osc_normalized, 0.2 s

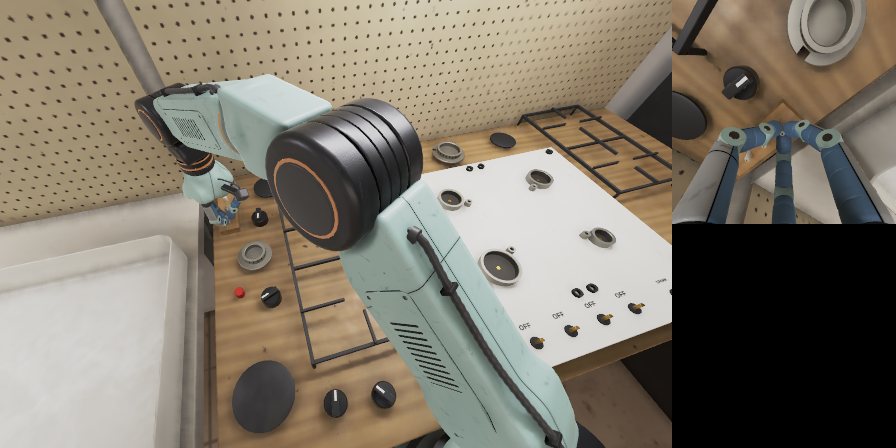R 516 313 862, 0 0 -100, -26 97 0, 2, tips 0 -11 146, 7 4 146, -7 4 146. Base. Head -17 53. Camera 65 188 1349, 58 -18 -79, -30 -96 0

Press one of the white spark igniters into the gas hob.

[-0.028, -0.082, 0.151, -0.001, 0.001, -0.081, 0.99, 0.000, 0.000, 0.000, 0.000, 0.000, 0.000, 0.000, 0.000, 0.000, 0.000, 0.000, 0.000, 0.000, 0.000]
